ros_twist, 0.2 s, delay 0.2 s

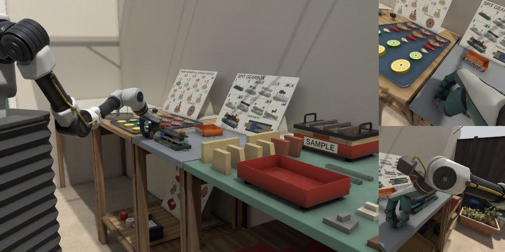R 640 -206 22, 16 28 -95, 87 -49 1, 13, tips 15 33 124, 23 61 125, 6 61 125, -9 40 61, -20 40 55. Base. Camera -783 -1009 386, 90 38 -20, 38 -92 -1

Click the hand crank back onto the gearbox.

twist: {linear: {x: -0.038, y: -0.080, z: 0.173}, angular: {x: -0.23, y: 0.11, z: -0.13}}
gripper: {position: 0.000}
thumb: {thumb_x: 0.000, thumb_y: 0.000, thumb_z: 0.000}
index: {index_x: 0.004, index_y: -0.005, index_z: 0.000}
middle: {middle_x: 0.000, middle_y: 0.000, middle_z: 0.000}
ring: {ring_x: -0.005, ring_y: 0.004, ring_z: -0.003}
little: {little_x: -0.002, little_y: 0.004, little_z: -0.005}
cmd_vel: {linear: {x: 0.000, y: 0.000}, angular: {z: 0.00}}
